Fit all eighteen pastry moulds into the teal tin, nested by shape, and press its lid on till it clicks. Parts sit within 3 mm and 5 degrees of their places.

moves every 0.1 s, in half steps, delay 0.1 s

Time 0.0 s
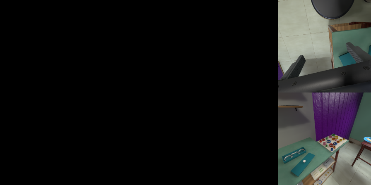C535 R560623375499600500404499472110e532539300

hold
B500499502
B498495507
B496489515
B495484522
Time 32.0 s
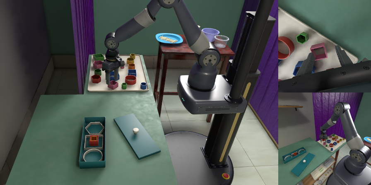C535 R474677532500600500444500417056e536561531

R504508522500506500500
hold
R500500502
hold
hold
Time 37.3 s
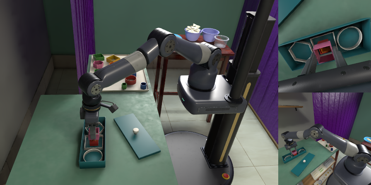C535 R466675427500600500511500401041e529595479

R500510504
R500510502
R502510502
R502508502
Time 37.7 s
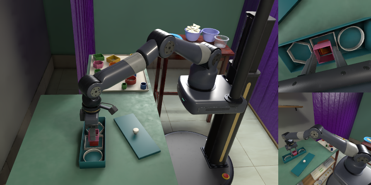C535 R465677427500600500511500401041e529596479

R502508502
R502508500
R502510500
R500510500
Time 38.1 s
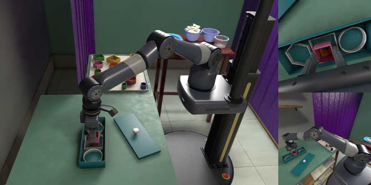C535 R466680427500600500511500401041e529597478

R500508502
R502508502
R502510502
R502510502
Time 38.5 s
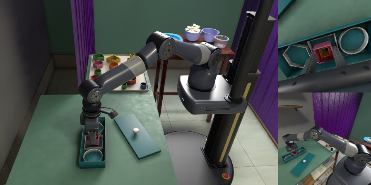C535 R465683427500600500511500401041e528599478

R500508502
R502508502
hold
hold
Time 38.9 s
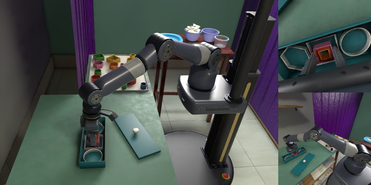C535 R466685427500600500511500401041e528600478

R500498502
hold
R500498502500498500510
R502498502500498500508
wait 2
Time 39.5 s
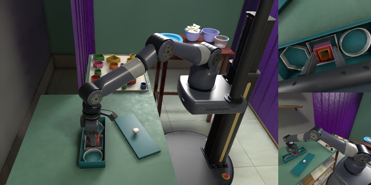C535 R465685427500600500512500401041e528600478

hold
hold
R500496502
R500486502
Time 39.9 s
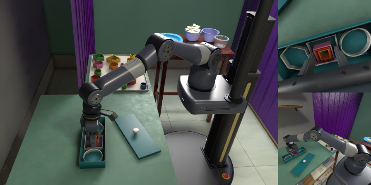C535 R466685427500600500512500401049e528600477

R502472504
R505458512
R508454523
R514462553
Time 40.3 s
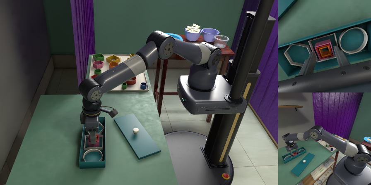C535 R466680428500600500512500401049e529597479

R520476579500502500511
R524486594
R528492600
R528494602
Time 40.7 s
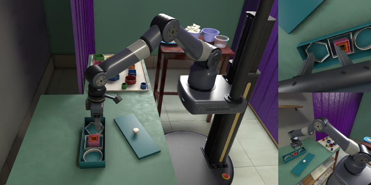C535 R469674443500600500510500401060e532581487

R528496604
R526498602
R528498602502502500500
R528498600
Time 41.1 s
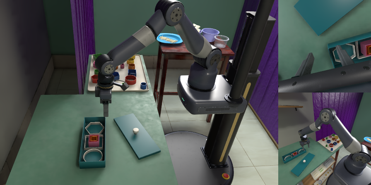C535 R475674466500600499510499401060e536568499

R526496600
R526496602500502500500
R528498602
R528498600
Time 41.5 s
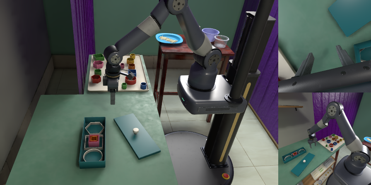C535 R480674488499600500509500400060e540560511

R526498600502502498500
R526498600
R526500602500502500500
R528500600
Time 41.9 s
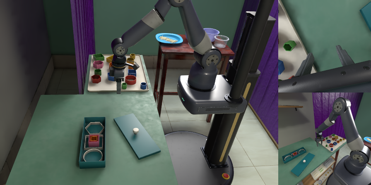C535 R486674510500600500508500400060e544555522

R528498600502502500500
R526498600
R526498598
R526500600
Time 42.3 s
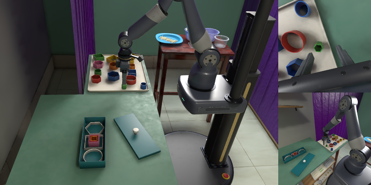C535 R491674533500600500507500400060e547553532

R528500602500502500500
R526504600
R526508596
R523514586
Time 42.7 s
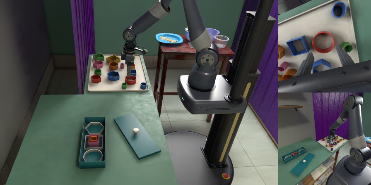C535 R496674555500600499506499400060e550552542

R518516569
R512514549502502500500
R508510529
R505504514
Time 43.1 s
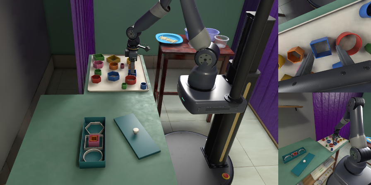C535 R500678570500600499505499400060e549554550

hold
hold
R500500498
hold
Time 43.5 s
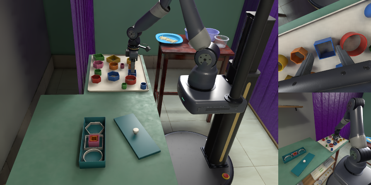C535 R501678572500600500505500400060e549554551

hold
hold
R500500498
hold
hold
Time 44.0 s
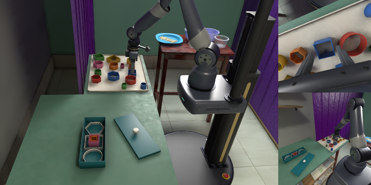C535 R501679572500600500505500400060e549554551

hold
R500508500
R500516500
R500524500
R500526500
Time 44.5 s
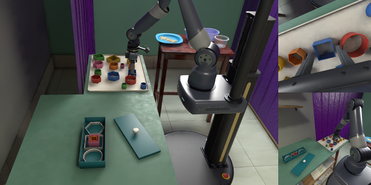C535 R500681572500600500505500400060e548555552

R500520500
R502512500
hold
hold
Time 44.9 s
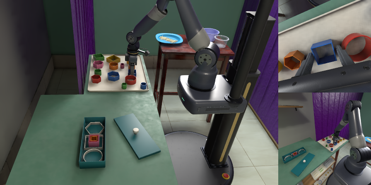C535 R500685572500600500505500400060e545557553

R500498500500500500480
hold
hold
hold
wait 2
